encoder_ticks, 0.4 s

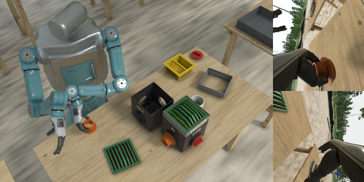R joints 66 9 -30 101 -10 -112 -10, 610 -218 275, 13 -63 -77, 98 21 0, 96, tips 15 -12 123, 21 106 124, 4 106 125. L joints 69 -1 -82 102 12 -110 46, 463 -41 108, 21 45 -87, -90 44 1, 50, tips 16 -15 125, 21 -80 125, 3 -80 125. Torso joints 232. Base. Camera 1318 -16 1397, -60 20 -78, 35 94 -3
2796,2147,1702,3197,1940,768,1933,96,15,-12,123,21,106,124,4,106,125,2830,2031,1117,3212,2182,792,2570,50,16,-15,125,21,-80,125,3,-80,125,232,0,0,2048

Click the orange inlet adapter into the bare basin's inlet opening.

2796,2146,1702,3197,1940,767,1933,96,15,-12,123,21,106,124,4,106,125,2936,2149,1268,3205,2411,873,2614,35,19,-58,109,20,-49,117,4,-63,120,232,0,0,2048
